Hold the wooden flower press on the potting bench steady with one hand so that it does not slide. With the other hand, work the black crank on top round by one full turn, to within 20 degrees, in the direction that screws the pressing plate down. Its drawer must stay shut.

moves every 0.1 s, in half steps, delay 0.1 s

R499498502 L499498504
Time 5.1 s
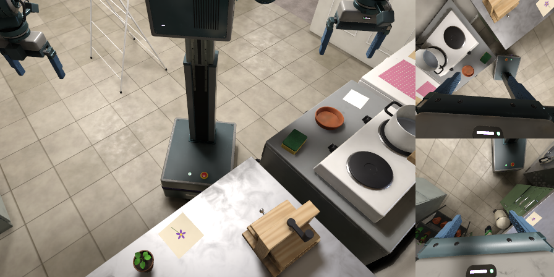C555 R381641405500600500599500489110e366533477 L589622403500600500401500511110e639572479

R499502504 L499502504
R499514504e501516498 L499514504e498514499
R499532504e501534498 L499532502e498530499
R499550502e499548496 L499548502e501548498
R499558502e498552493 L499556502e506562496
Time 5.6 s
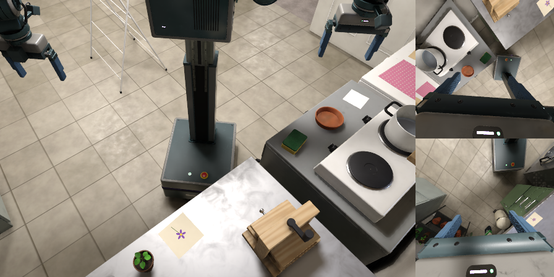C555 R381643405500600500599500489110e365536477 L589624403500600500401500511110e639575478

R499558502e498552493 L499556502e506562496
R499550502e499550496 L499550502e501552498
R499546502e501548498 L501546504e500546500
R499544504e503548499 L501544504e498544499
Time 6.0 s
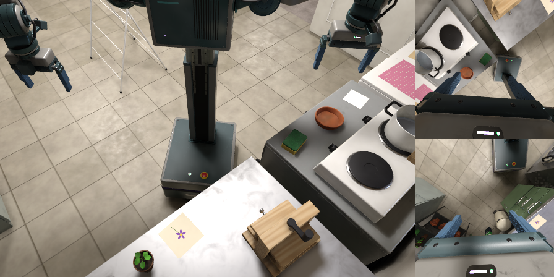C555 R381655405500600500599500489110e365546476 L589635403500600500401499511110e640586478

R499544504e503548499 L499544504e498544499
R499544504e503546499 L499544504e497542501
R499536502e503544503 L499536504e492530504
R499522502e504532506 L499522502e489514507
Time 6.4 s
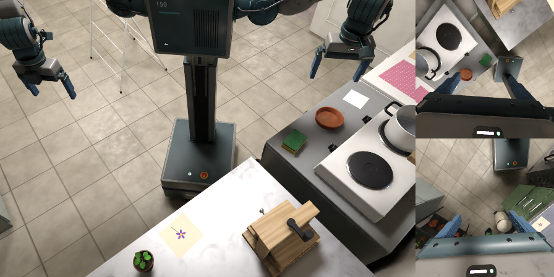C555 R381663405500600500599500489110e365554476 L589644403500600500401500511110e640594478

hold
hold
hold
hold
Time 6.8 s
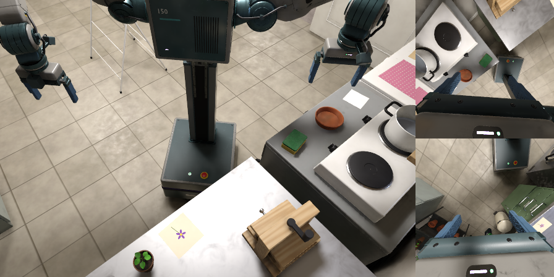C555 R381666405500600500599500489110e366558477 L589647403500600500401500511110e639596479

hold
R486496519500508494460 L503504497496502501460
R473492540498516487460 L505510491492502499460
R462494553496524480460 L505514485487502500460
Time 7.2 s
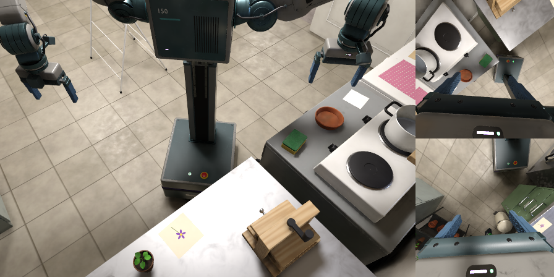C555 R381666405501600500599499487110e364559478 L590647402500600500401500511110e639597479

R457500556497528478500 L502514482485502500500
R461512544497528476460 L500516479483502501460
R470522528497526478460 L502516473485504501460
R482526511496524480460 L503518470487502502460
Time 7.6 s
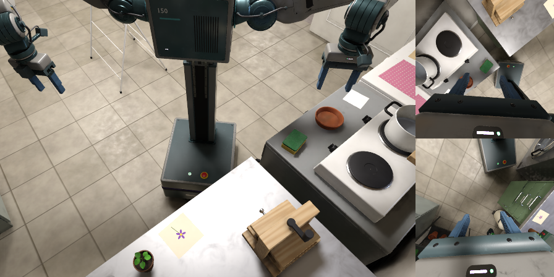C555 R374666415514599497595485472062e339586498 L590650399499600491401500513070e644610476

R491526495497522484460 L504516474489502501460
R495526490496520486478 L502512480489502501464
R499524489495518488500e474698483 L501508484489502501500
R507530479495520484500e484688472 L500510479487502500500
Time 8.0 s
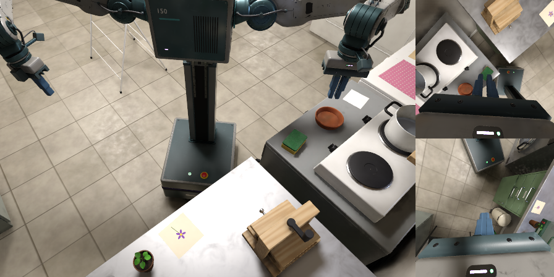C555 R371671414525597491588474459000e326620504 L591653394498599484401500514000e646621472

R512540462496526480500e500670460 L497512472487502502500e504554476
R520546445497532476500e518676445 L496514465485502501500e502570469
R530544434498532474500 L495514463484502503500e500572466
R541542425500530473500 L496516461484502503500e497562472
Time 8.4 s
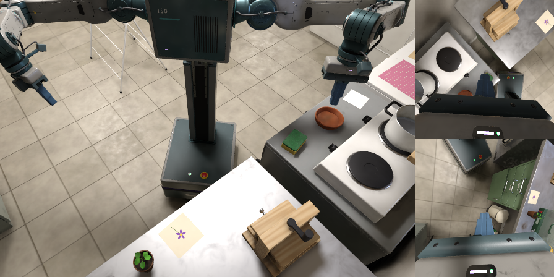C555 R373678408534593484576462448000e325653498 L590655389496597476401500516000e647632468

R550538417501530471500 L494516458482504503500e495568465
R560536412503530470500 L491514455482504503500e487588454
R569532409506530468500 L492514453482504503500e480592450
R577528405508528467500 L490514453484502503500e477590448
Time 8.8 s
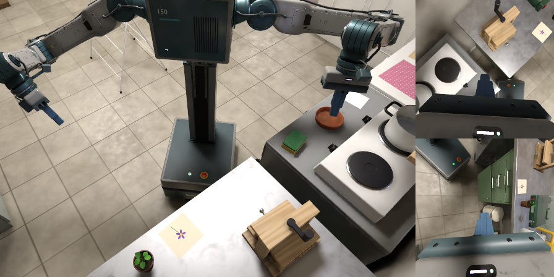C555 R380684395545586478560452436000e336686480 L589658382494594467402500517000e646645461

R584524403510524468500 L490514453484502503500e474584452
R587518406510522468500 L490512453484502503500e468578450
R590514409512520470500 L490512453487504502500e469580452
R593510412512518470500 L489512455487502502500
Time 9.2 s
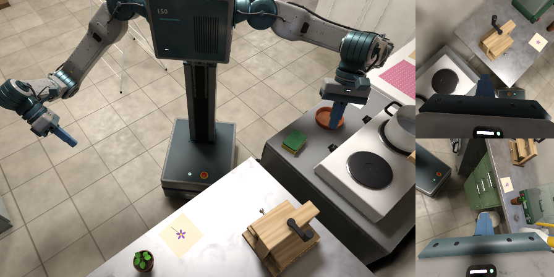C555 R396690375560576474534446423000e357706460 L587661371491590457402500519000e642660453

R599506414513514473500 L489510455489502503500
R600504419513512473500 L489510455489502503500
R603500422512510475500 L487512454491502501500
R604500426512510475500 L489512455491502501500
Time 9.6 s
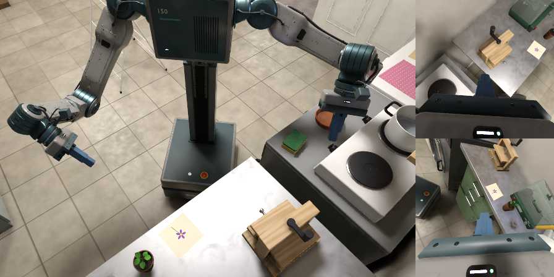C555 R414692359570566474517448416000e379713443 L585664362489587451402500521000e636672445

R607498429514508477500 L489510455493502502500
R608498432514506477500 L489510455493502502500
R611496437514506477500 L489512455
R613498442515504480500 L491512455496502501500
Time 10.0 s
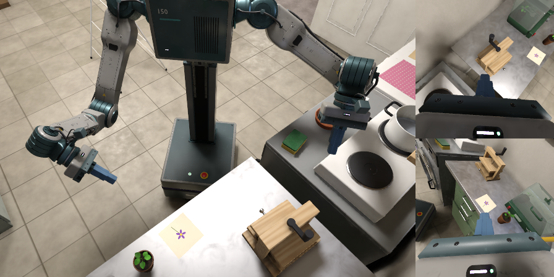C555 R433693345578557476506455411000e399714431 L584666353487584448403499522000e627682437

R614498444514504481500 L491512455
R616500447514502481500 L493512456
R616502451514502481500 L493514456498502499500
R615508455514500481500 L493516456500502500500
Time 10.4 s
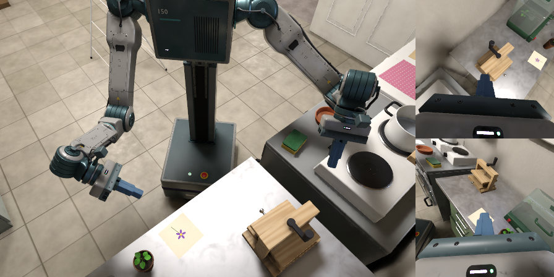C555 R455693334585549479498463407000e417711423 L583669344486583446403499523000e618689429

R617512458514500483500 L493516456502504501500
R618520460513502485500 L493516458502504501500
R617526464515502486500 L493516458502504501500
R613536467515502486500 L492518460503504499500
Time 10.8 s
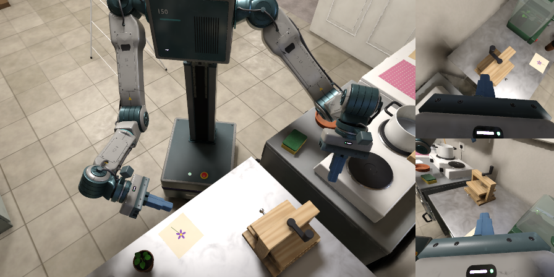C555 R477695326590541484495473404000e432707419 L582673336485584448403498526000e610693423

R610544470515502486500 L490520459504506499500
R607554475514504488500 L488520460504506499500
R601566480514506490500 L488520460506506500500
R595576486515508492500 L487522462507506498500
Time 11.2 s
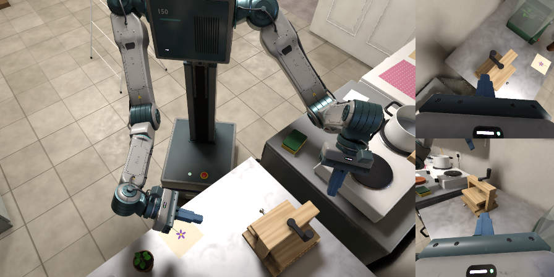C555 R498703320593535487493483402000e443702416 L580677328483585450404498529000e602695417

R588584493515508492500 L486522464507508498500
R580588498514508494500 L484524465507510498500
R568588505513508498500 L483522469507508498500
R554580509511508499500 L483520476505508497500
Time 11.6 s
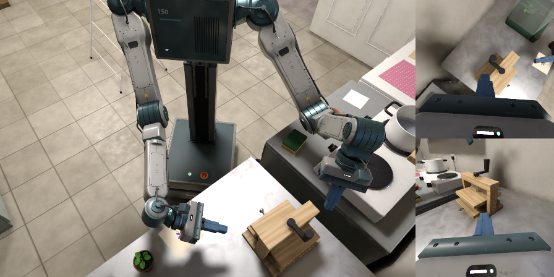C555 R516718318594532487488493401000e451698415 L578682320481587455406497534000e594695411

R539564510508508501500 L485514482504506499500
R524542510506506500500 L489506490503504499500
R510520507
L497498501
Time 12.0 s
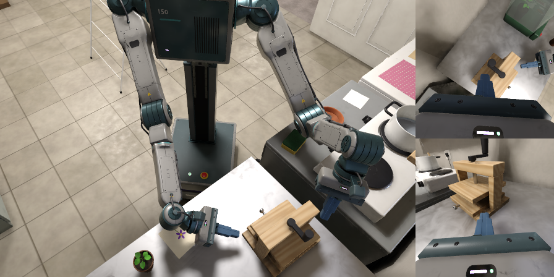C555 R524731319593532485484499401000e454696415 L576685316480589459407496537000e589695408

hold
hold
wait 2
R496492505 L499494504
R496492507
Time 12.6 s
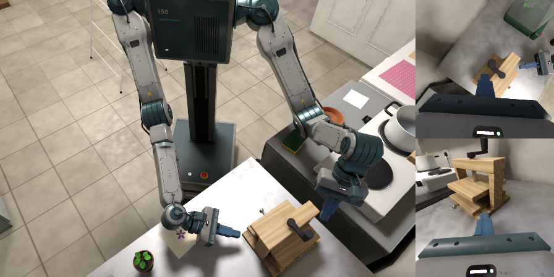C555 R525732319593532484483500401000e454696415 L576686316480589459407496537000e589695407

R496492507
L497494503
hold
L497496503
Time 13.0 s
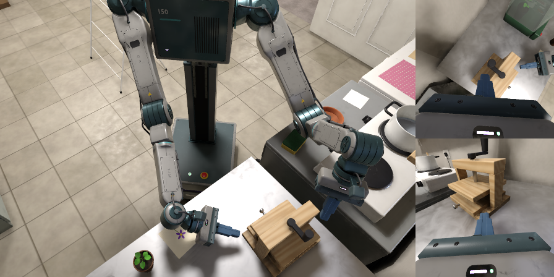C555 R524731319593532484483500401000e454697416 L576685316480589459407496537000e589695407

hold
R507498504
R523504505500498500500
R536508507500496500500
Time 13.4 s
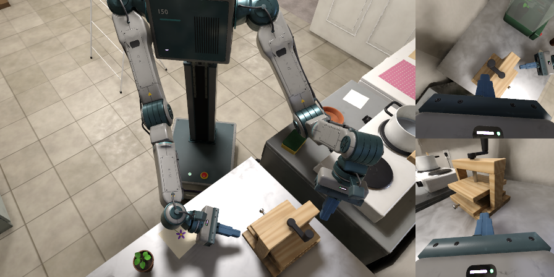C555 R525732319593532484484500401000e454697415 L576685316480589459407496537000e589695407

R537514508
R529514509
R518512510
R508506509500502500500
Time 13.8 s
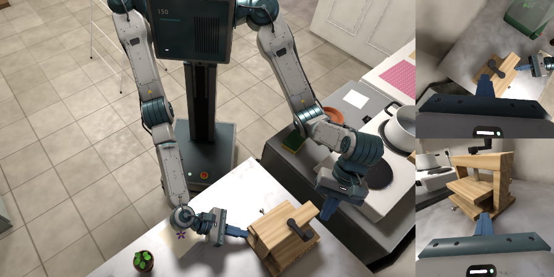C555 R532735320594532486485500401000e456690411 L576685316480589459407496537000e589695407

hold
R498498508
hold
hold
R496498505
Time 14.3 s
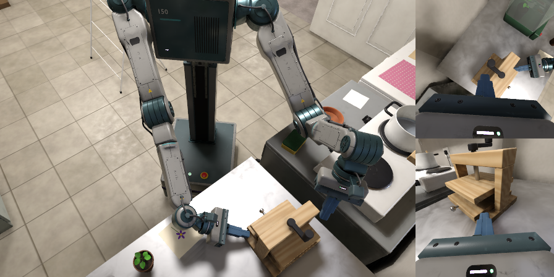C555 R533736320594532485485500401000e456689411 L576685316480589459407496537000e589695407

R496502505
R496506505
R498510508
hold
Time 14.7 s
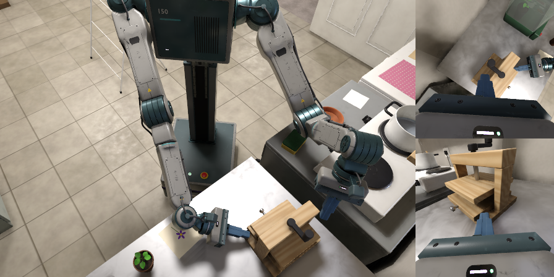C555 R533736320594532485484500401000e456686409 L576685316480589459407496537000e589695407

R496510507501500503500
hold
hold
hold
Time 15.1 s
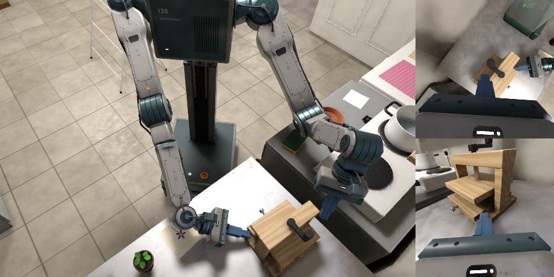C555 R533736320594531485484500401000e456683407 L576685317480589459407496537000e589695407

hold
Re499510508 L497518497
L494538494
L492556491
L492558487
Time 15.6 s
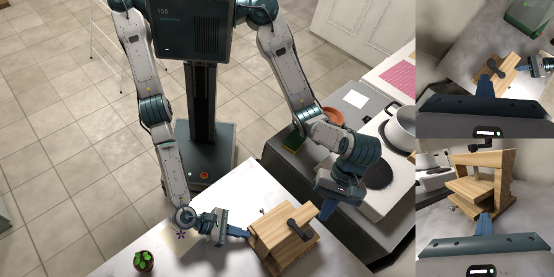C555 R533736320594531485484500401000e456684408 L575688316480589459407496537000e588697408

L493550483
L490536480
L485520474
R495508509e500510506 L477508467
